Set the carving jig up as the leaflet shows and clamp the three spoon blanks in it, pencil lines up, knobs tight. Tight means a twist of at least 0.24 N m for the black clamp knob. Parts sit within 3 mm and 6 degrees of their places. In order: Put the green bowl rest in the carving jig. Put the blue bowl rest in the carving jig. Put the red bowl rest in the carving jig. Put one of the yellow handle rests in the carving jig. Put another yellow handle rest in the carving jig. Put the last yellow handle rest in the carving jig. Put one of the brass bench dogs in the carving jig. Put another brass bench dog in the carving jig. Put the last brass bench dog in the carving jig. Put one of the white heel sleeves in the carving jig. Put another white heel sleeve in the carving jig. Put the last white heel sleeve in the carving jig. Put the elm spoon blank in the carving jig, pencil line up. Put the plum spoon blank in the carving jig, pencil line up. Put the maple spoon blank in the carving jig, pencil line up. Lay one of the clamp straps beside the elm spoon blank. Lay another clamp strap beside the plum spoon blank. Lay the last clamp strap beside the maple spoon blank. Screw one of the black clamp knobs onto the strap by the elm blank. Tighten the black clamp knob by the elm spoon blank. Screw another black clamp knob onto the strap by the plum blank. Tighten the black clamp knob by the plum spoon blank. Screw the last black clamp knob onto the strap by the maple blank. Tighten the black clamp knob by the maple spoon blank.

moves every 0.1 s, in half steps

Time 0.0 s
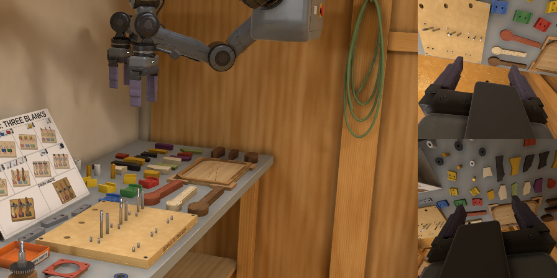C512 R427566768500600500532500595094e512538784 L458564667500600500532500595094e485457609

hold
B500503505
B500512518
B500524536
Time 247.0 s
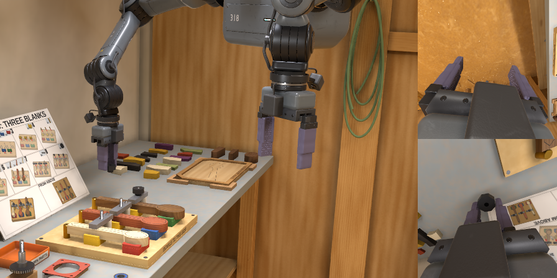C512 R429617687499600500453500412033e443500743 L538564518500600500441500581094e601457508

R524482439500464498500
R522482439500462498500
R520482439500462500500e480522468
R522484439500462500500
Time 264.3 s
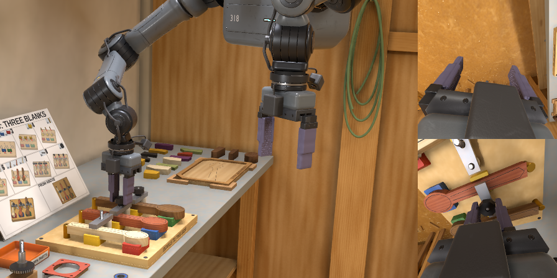C512 R448623626500600500418500557033e436532695 L538564518500600500441500581094e601457508

R500500500500596500515
R500500500500560500507
R500500500500522500500
hold
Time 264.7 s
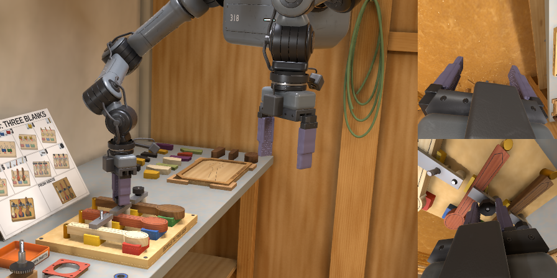C512 R448623626500600500452500588041e438534696 L538564518500600500441500581094e601457508

hold
hold
hold
hold
R500500500500456500500
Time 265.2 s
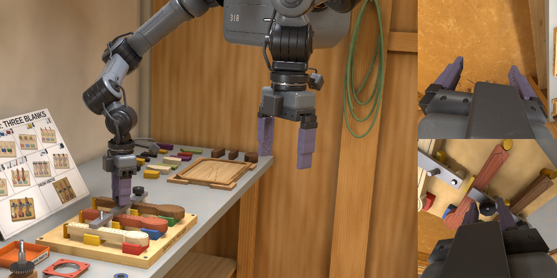C512 R448623626500600500452500588040e438534696 L538564518500600500441500581094e601457508

R500500500500412500500
R500500500500396500500e481478492
R500500500500396500500
R498500500500396500500
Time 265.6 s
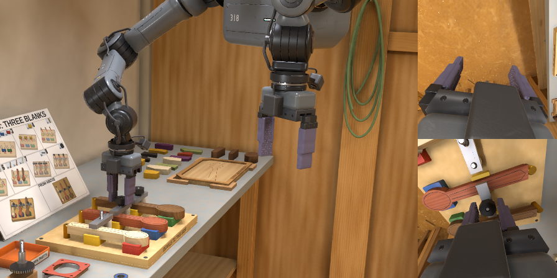C512 R448623626500600500406500534040e435531695 L538564518500600500441500581094e601457508

R500500500500396500500
R500498500500396500500
R502500500500396500500
R500500500500396500500e484478489
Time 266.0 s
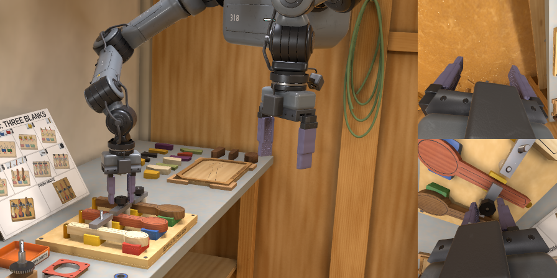C512 R448623626500600500410500457040e432527693 L538564518500600500441500581094e601457508

R500500500500396500500
R500500500500396500500
R502500500500396500500
R500498498500396500500
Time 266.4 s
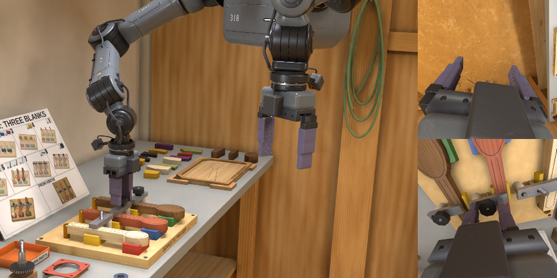C512 R448623626500600500468500405040e429523690 L538564518500600500441500581094e601457508

R500498500500396500500e485476485
R500500500500396500500
R498500500500396500500
R500500500500396500500
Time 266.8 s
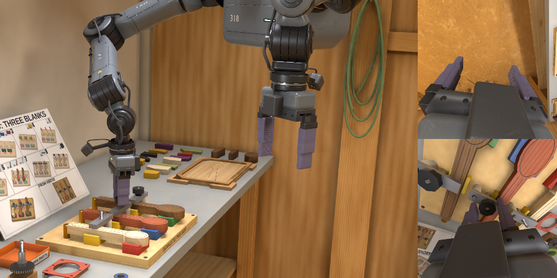C512 R448623626500600500545500411040e426518687 L538564518500600500441500581094e601457508

R500500502500396500500
R500500500500396500500
R500500500500396500500e490474480
R500500500500396500500
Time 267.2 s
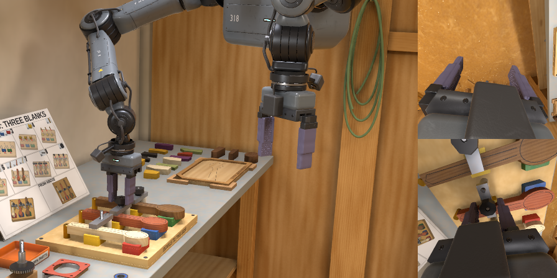C512 R448623626500600500595500470040e424513684 L538564518500600500441500581094e601457508

R498500500500396500500
R500500500500398500500
R502500500500396500500
R500500500500396500500
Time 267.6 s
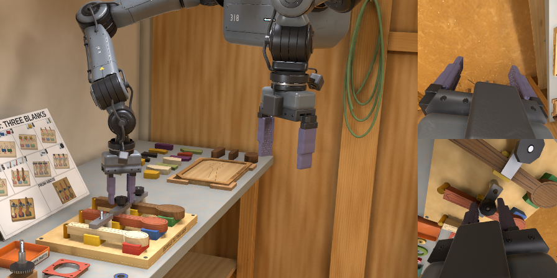C512 R448623626499600500589501546040e422508679 L538564518500600500441500581094e601457508

R500500500500396500500e493472472
R500498500500396500500
R500498500502404500500
R500500500502440500500
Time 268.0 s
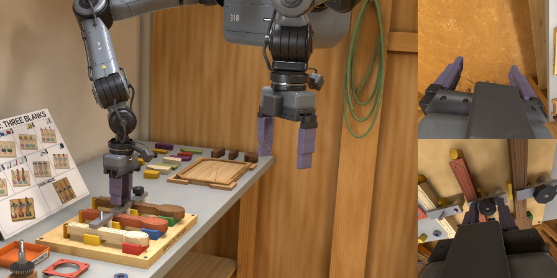C512 R448623626499600500531500595040e421502673 L538564518500600500441500581094e601457508

hold
hold
R500500502500500500460
hold
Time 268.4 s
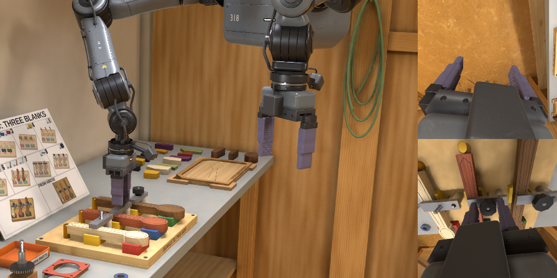C512 R448623626499600500522500597040e421502673 L538564518500600500441500581094e601457508

R500500500
hold
hold
hold
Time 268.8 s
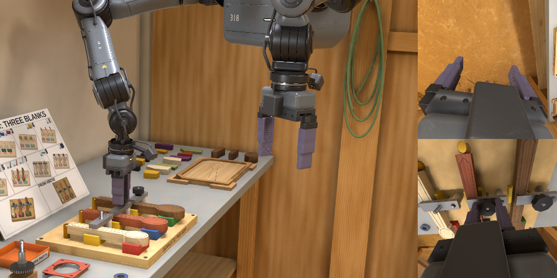C512 R448623626499600500522500597032e421502673 L538564518500600500441500581094e601457508

hold
hold
R500500500500544500500
R500500500500588500500
R500500498498604500500
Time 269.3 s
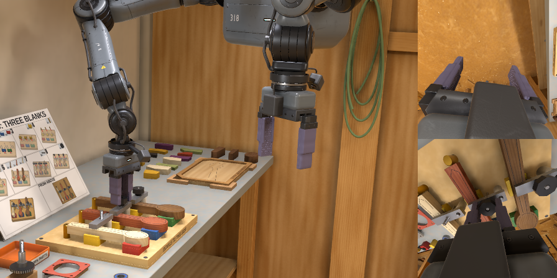C512 R448623626499600500561500580032e421504675 L538564518500600500441500581094e601457508

R500500498498604500500
R500500498500604500500
R500500498498604500500e506520520
R500500498498604500500
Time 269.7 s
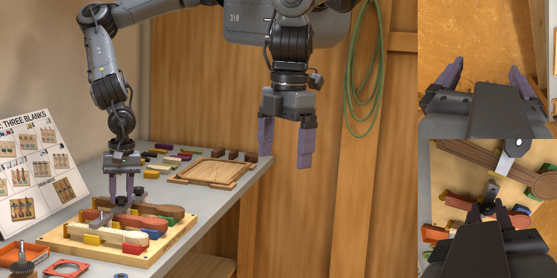C512 R448623626500600500599500512032e423510681 L538564518500600500441500581094e601457508

R500500498498604500500
R498500498498604500500
R498500498500604500500
R498500498500604500500
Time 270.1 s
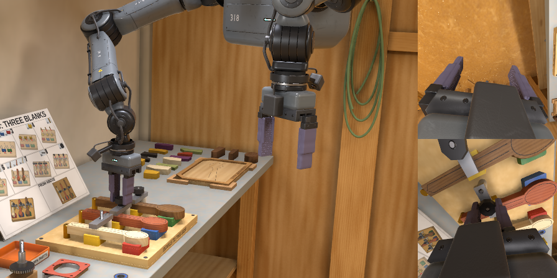C512 R448623626500600500579500438032e425515685 L538564518500600500441500581094e601457508

R498500498500606502500
R498500498500606502500
R498500498500604502500e508516512
R498500500500604502500
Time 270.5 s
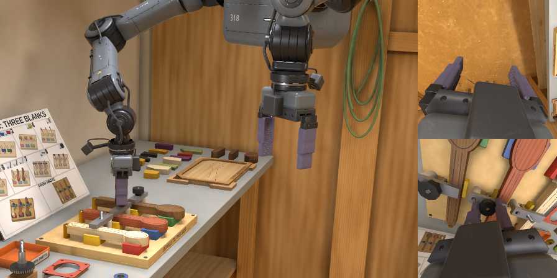C512 R448623626500600500511500401032e427520688 L538564518500600500441500581094e601457508

R498500500500604502500
R498500500500604502500
R498500500500604502500
R498500500500604502500
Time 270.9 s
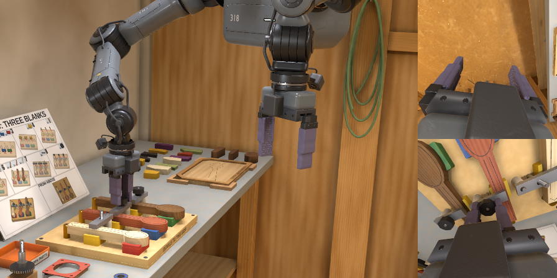C512 R448623626500600500437500422032e430524691 L538564518500600500441500581094e601457508

R498500500500604502500e511516508
R498500500500604502500
R498500500500604502500
R498500500500604502500
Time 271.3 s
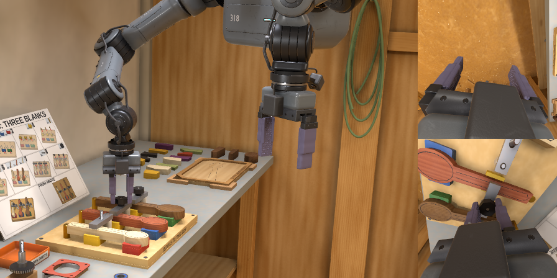C512 R448623626500600500400500491032e433528694 L538564518500600500441500581094e601457508

R500500500500604502500
R500500500500604502500e513514507
R500500500500604500500
R500500500500604500500
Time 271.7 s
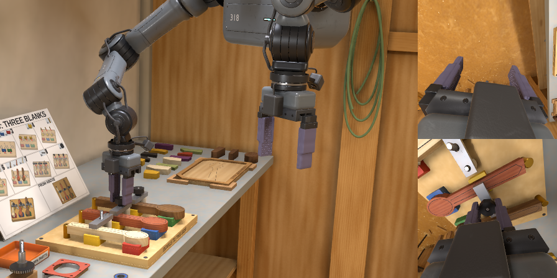C512 R448623626500600500424500564032e436532695 L538564518500600500441500581094e601457508

R500500500500598500515
R500500500500560500508
R500500500500520500500
hold
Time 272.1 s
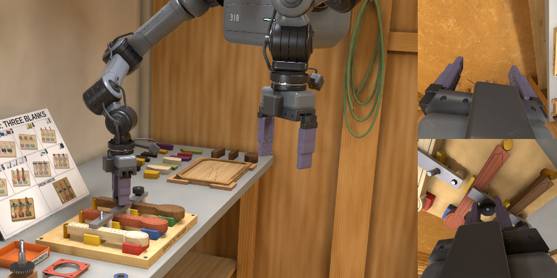C512 R448623626500600500452500588039e438535696 L538564518500600500441500581094e601457508

hold
hold
hold
hold
R500500500500454500500
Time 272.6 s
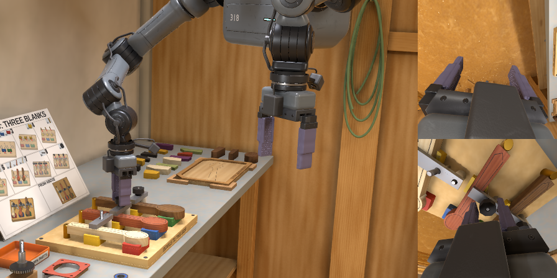C512 R448623626500600500448500585040e438535696 L538564518500600500441500581094e601457508

R500500500500408500500
R498500500500392502500e480478490
R500500500500392500500
R500500500500390500500
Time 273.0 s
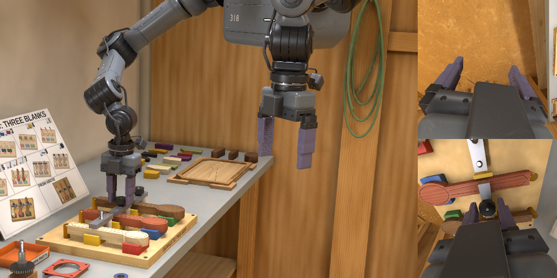C512 R448623626500600500402500521040e435531695 L538564518500600500441500581094e601457508

R500500500500390500500
R500500500502390500500
R500498498500390500500
R502500500500390500500e484476489
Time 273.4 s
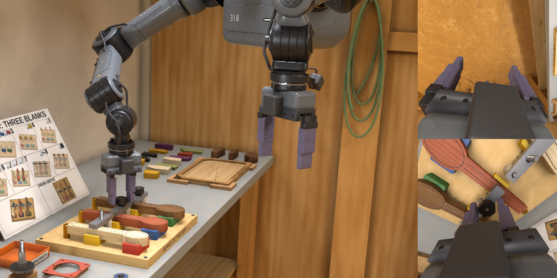C512 R448623626500600500419500441040e432527693 L538564518500600500441500581094e601457508

R500500502500390500500
R500500498500390500500
R500500500500390500500
R500500500500390500500
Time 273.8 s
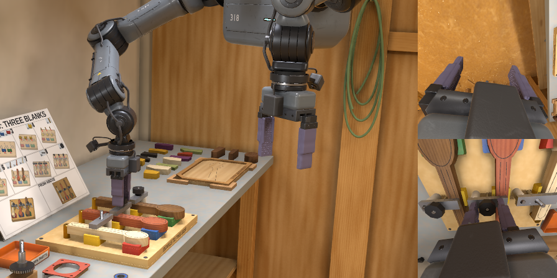C512 R448623626500600500490500400040e429522690 L538564518500600500441500581094e601457508

R500500500500390500500
R500500500500390500500e485474483
R500498500500390500500
R498498500500390500500
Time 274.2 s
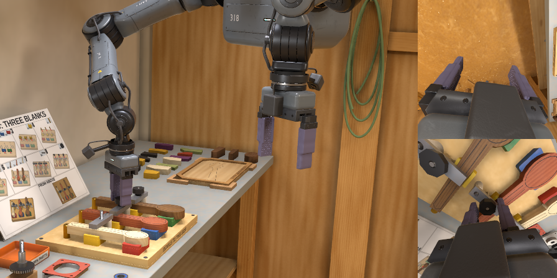C512 R448623626500600500568500426040e426517686 L538564518500600500441500581094e601457508

R502500500500392500500
R500500500500392500500
R500500500500390500500
R500500500500390500500e489472475
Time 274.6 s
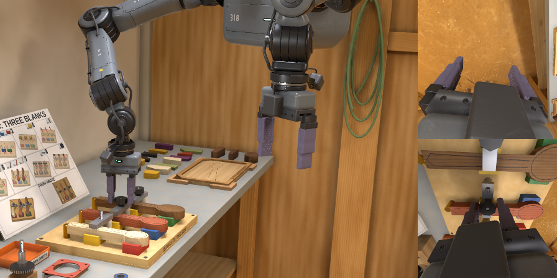C512 R448623626500600500600500500040e424513683 L538564518500600500441500581094e601457508

R500500500500390500500
R498498500500390500500
R500500502500390500500
R500500500500390500500
